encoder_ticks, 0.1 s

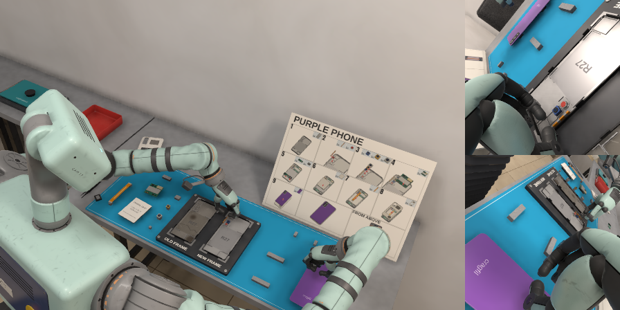R joints 44 47 -3 70 137 -139 -32, 509 -360 60, 0 0 -100, -13 99 0, 1, tips 15 29 91, 15 50 92, 6 36 62. L joints 63 21 -44 77 92 -80 -6, 530 -40 25, 0 0 -100, -17 98 0, 4, tips 15 -27 90, 15 -52 92, 6 -37 62. Torso joints 222. Base. Camera -193 -598 1053, 60 46 -66, 63 -77 4
2549,2587,2017,2843,3606,468,1682,1,15,29,91,15,50,92,6,36,62,2765,2285,1542,2921,3098,1134,1978,4,15,-27,90,15,-52,92,6,-37,62,222,0,0,2048

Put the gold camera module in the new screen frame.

2553,2601,2008,2853,3625,468,1696,1,14,29,91,15,50,92,6,37,62,2763,2301,1544,2946,3106,1124,1993,7,14,-24,90,14,-55,92,5,-37,62,222,0,0,2048
